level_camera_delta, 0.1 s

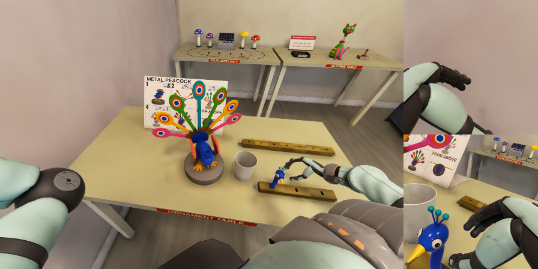R 343 515 341, -60 80 7, -2 -10 100, 36, tips 12 15 105, 18 63 105, 3 64 105. L -592 78 72, -69 20 69, 67 -17 72, 81, tips 13 10 103, 18 -89 104, 3 -89 105. Base. Head -28 43. Camera 649, 0 68 73, 100 0 0

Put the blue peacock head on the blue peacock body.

R502524494493512505499t500500500i500500500m500500500 L500500500500500500500 B500500500
